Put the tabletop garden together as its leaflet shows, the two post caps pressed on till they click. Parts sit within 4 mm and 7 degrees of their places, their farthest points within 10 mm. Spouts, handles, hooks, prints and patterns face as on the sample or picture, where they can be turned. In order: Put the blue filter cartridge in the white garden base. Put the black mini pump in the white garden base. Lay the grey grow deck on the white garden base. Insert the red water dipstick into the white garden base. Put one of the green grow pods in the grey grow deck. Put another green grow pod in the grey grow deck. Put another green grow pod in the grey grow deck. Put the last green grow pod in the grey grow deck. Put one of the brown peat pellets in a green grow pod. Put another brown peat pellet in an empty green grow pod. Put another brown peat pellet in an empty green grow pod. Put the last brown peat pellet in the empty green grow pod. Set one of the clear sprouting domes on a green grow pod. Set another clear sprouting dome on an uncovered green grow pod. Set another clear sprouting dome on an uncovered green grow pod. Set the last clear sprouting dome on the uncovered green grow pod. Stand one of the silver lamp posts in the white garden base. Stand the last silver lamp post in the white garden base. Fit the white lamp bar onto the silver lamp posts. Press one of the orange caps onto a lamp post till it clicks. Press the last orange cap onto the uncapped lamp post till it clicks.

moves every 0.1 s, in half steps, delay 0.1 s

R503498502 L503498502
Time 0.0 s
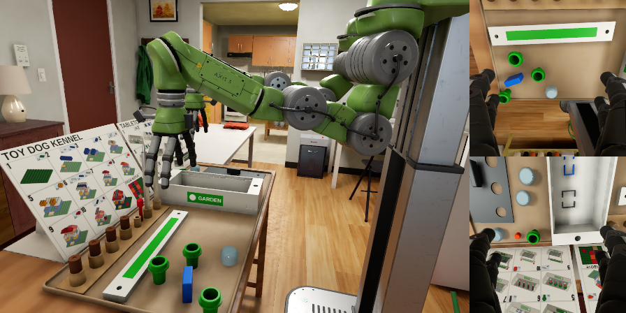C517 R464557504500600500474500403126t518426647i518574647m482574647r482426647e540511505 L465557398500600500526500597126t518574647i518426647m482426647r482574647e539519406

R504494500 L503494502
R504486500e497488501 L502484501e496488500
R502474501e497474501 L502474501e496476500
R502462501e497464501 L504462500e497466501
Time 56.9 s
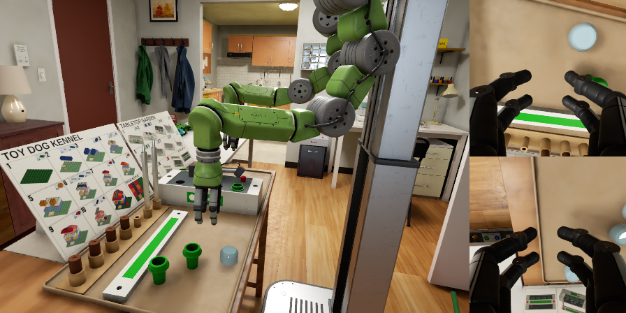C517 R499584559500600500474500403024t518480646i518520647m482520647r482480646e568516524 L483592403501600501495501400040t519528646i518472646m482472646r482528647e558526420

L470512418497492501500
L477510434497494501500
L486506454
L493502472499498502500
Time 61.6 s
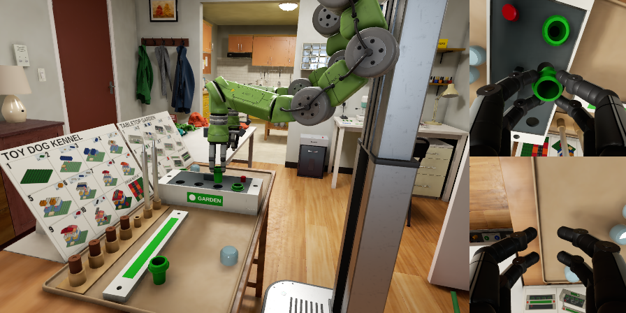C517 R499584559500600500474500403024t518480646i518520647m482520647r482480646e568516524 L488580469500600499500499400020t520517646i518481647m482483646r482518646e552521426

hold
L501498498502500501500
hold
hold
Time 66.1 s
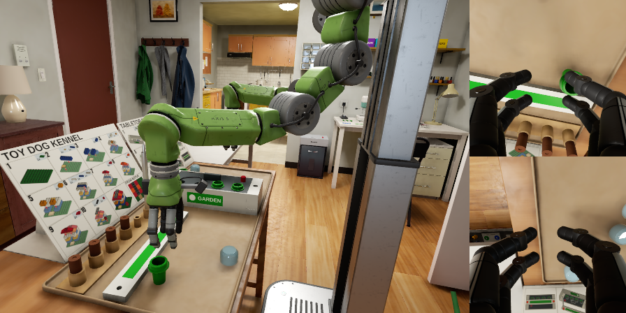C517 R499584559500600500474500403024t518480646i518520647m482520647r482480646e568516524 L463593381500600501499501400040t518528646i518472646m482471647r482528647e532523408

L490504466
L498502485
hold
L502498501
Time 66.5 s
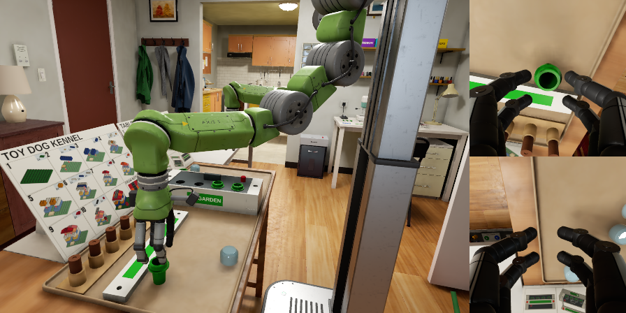C517 R499584558500600500474500403024t518480646i518520647m482520647r482480646e569516524 L461594374500600500499500400040t518528646i518472646m482471647r482528647e530522406

hold
hold
hold
L502514501
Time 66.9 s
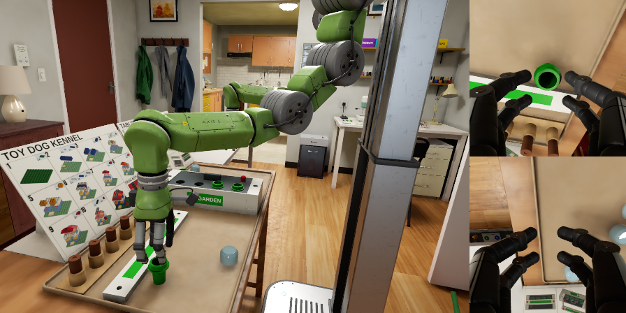C517 R499584559500600500474500403024t518480646i518520647m482520647r482480646e568516524 L460594374500600500499500400040t518528646i518472646m482471647r482529647e530522406

L502530501500498500500
L502532501
L500524500
L503514499
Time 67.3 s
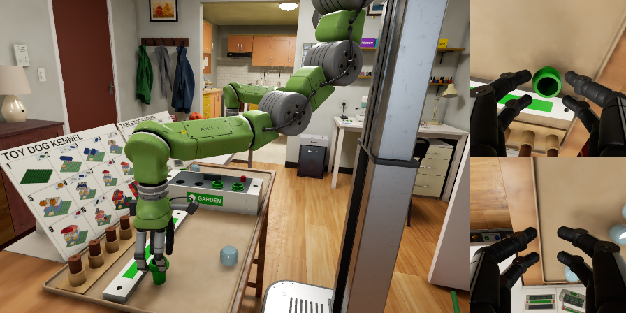C517 R499584559500600500474500403024t518480646i518520647m482520647r482480646e568516524 L460601374500600500500500400040t518528646i518472646m482471647r482528647e529523406

hold
L502498501
hold
hold
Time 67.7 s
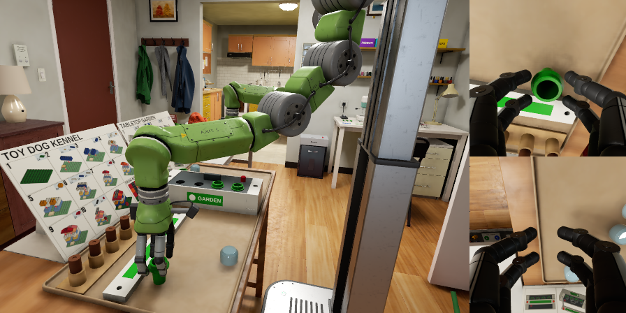C517 R499584559500600500474500403024t518480646i518520647m482520647r482480646e568516524 L460601374500600500500500400040t518528646i518472646m482471647r482529647e529523406

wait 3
L502496501
hold
L502498501
hold
Lt500495500i500505500m500506500r500494500
Lt500489500i500511500m500511500r500489500
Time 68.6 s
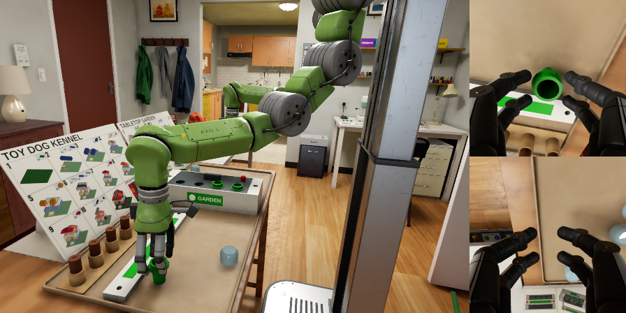C517 R499584559500600500474500403024t518480646i518520647m482520647r482480646e568516524 L460601374500600500500500400039t518527646i518472646m482472647r482528647e529523406

Lt500489500i500512500m500512500r500488500
Lt500492500i500508500r500492500
Lt500496499i500506498m500507498r500494498
Lt500494497i500511496m500510496r500490496
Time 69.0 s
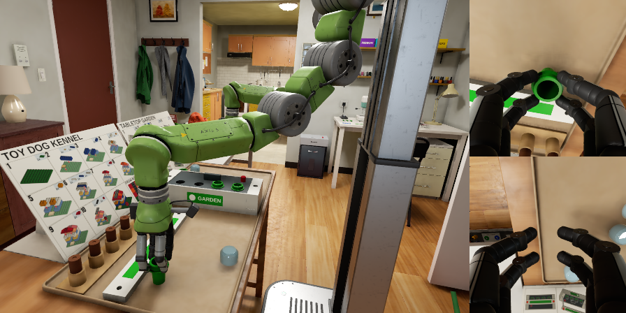C517 R499584559500600500474500403024t518480646i518520647m482520647r482480646e568516524 L460601374500600500500500400022t518518647i518480647m482482647r482518647e529523406

L502492501t500493496i500512495m500511495r500489495
L501480506t500493497m500510496
L504470524500504500500
L509468550500508500500
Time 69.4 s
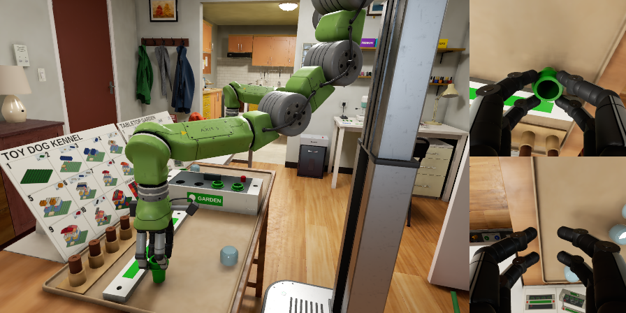C517 R499584558500600500474500403024t518480646i518520647m482520647r482480646e568516524 L460598376500600500499500400021t519517646i518480647m482483646r482518646e530523407

L511468573500510500500m500510496r500489496
L513470593500514500500t499492497i500514494m500512495r500487495
L514474603500516500500t499491497i500516494m500514494r500485494
L514478607503516499500i500517494
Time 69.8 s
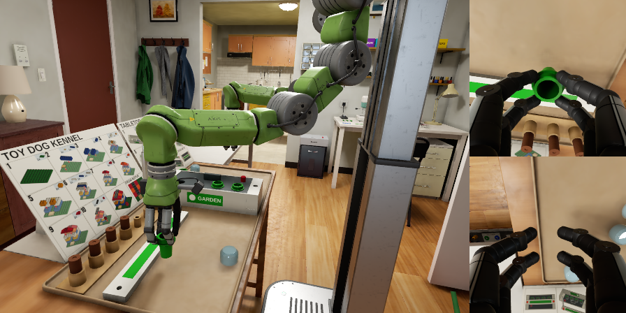C517 R499584559500600500474500403024t518480646i518520647m482520647r482480646e568516524 L463591395500600499489499401021t519517646i518480647m482483646r482518646e538524415

L514478607503516499500
L513478604501516498500
L513478604501516498500
L513478604503516499500
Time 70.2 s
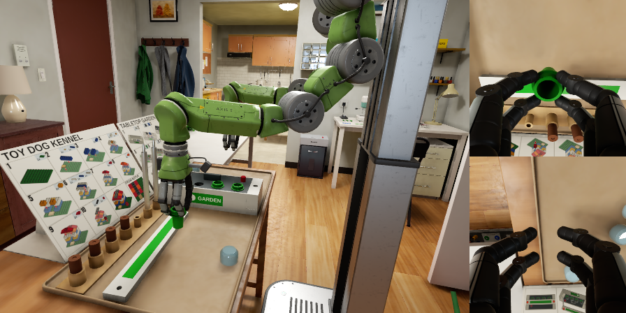C517 R499584559500600500474500403024t518480646i518520647m482520647r482480646e568516524 L465586419500600499477499403021t519517646i518480647m482483646r482518646e542523420

L515480605503518499500
L514478607503518499500
L514478607502516501500
L515478605502516501500
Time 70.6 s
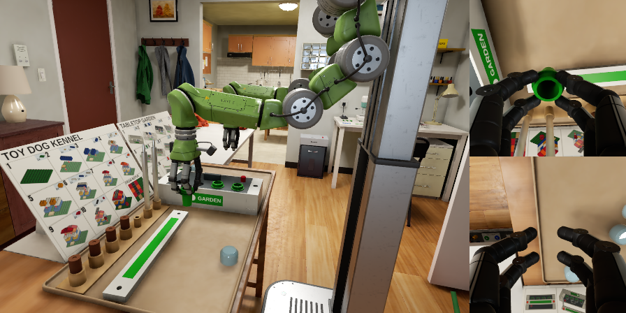C517 R499584559500600500474500403024t518480646i518520647m482520647r482480646e568516524 L468582442499600499465499406021t519517646i518480647m482483646r482518646e543521424

L513480604501516498500
L511482603501516498500
L512488594503514499500
L513496578503512499500
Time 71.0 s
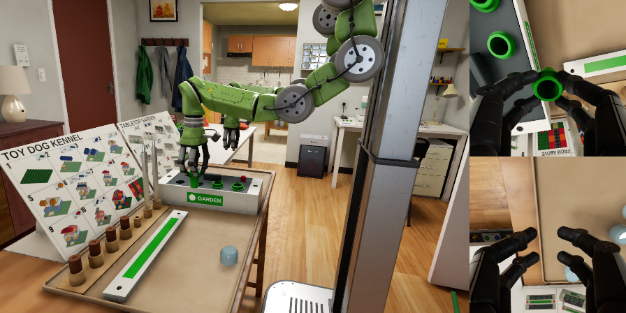C517 R499584559500600500474500403024t518480646i518520647m482520647r482480646e568516524 L470578464500600499454499411021t519517646i518480647m482483646r482518646e540519430

L509502557503510499500t500492497i500514494m500512495r500487495
L505510529t500493498i500513495m500510496r500489496
L503510511502502501500t499494498i500512496r500490496
Lt499494498m500509496
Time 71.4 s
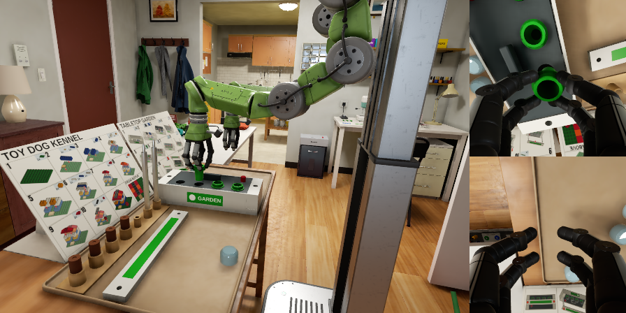C517 R499584559500600500474500403024t518480646i518520647m482520647r482480646e569516524 L471580473500600500450500413021t519517646i518480647m482484646r482518646e538518433

hold
L501500498
hold
L500504500
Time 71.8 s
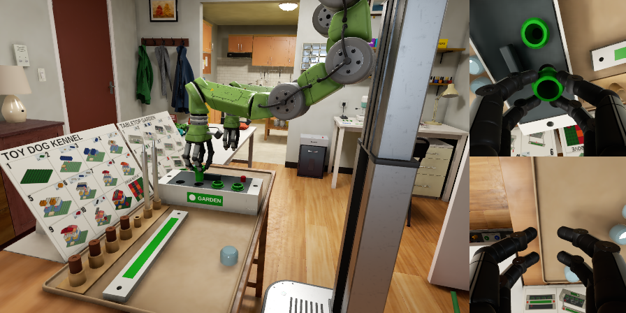C517 R499584559500600500474500403024t518480646i518520647m482520647r482480646e568516524 L471580473500600500450500414021t519517646i518480647m482483646r482518646e538518433

L500514500
L501522498
L501526498
L501526498
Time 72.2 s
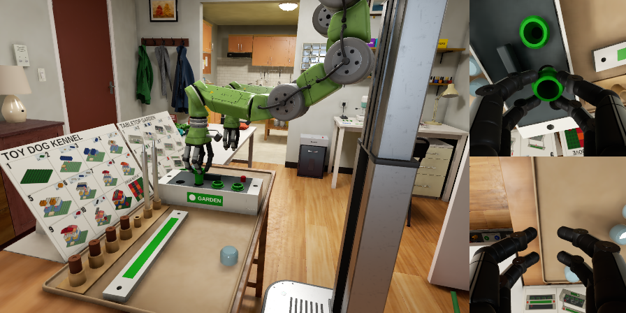C517 R499584559500600500474500403024t518480646i518520647m482520647r482480646e568516524 L471584473500600500450500414021t519517646i518480647m482483646r482518646e538520434

L501524498
L501524498500500500500
L503524499
L503520499
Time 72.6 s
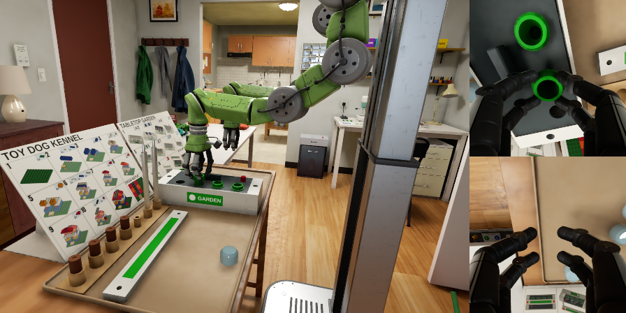C517 R499584559500600500474500403024t518480646i518520647m482520647r482480646e569516524 L471591473500600500450500414021t519517646i518480647m482483646r482518646e537521434

L501516498
L501510498
hold
hold
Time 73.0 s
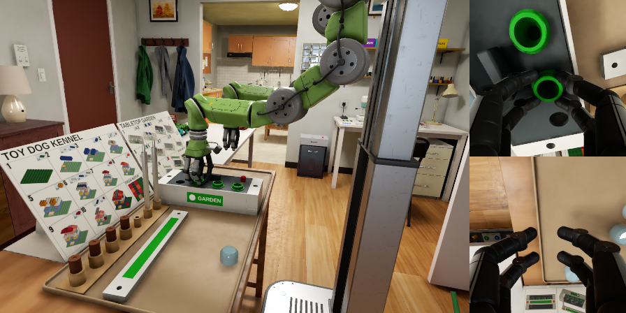C517 R499584559500600500474500403024t518480646i518520647m482520647r482480646e569516524 L471593473500600500450500414021t519517646i518480647m482483646r482518646e537522434

hold
hold
hold
L501500498
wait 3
Lt499495498i500510496m500508497r500491497
L503496499t499500500i500504498m500501499r500498499
Lt499506500i500497499m500494500r500505500
Lt500508501i500495500m500491501r500508501
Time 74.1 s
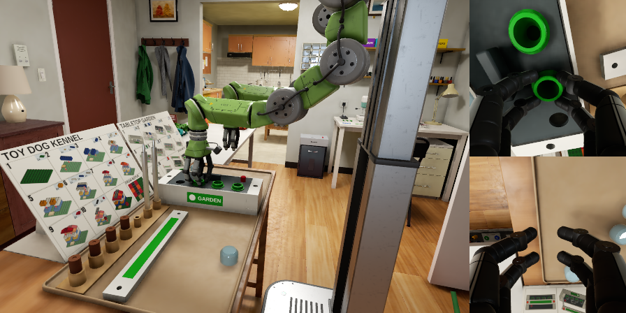C517 R499584559500600500474500403024t518480646i518520647m482520647r482480646e568516524 L471593473500600500450500414023t519519646i518480646m482483646r482518646e537522434

Lt500508501i500494501m500491501r500508501
Lt500504501m500495501
L501498498t500502500i500497500m500497500r500503500
L501488498t500506500i500491500m500493500r500507500
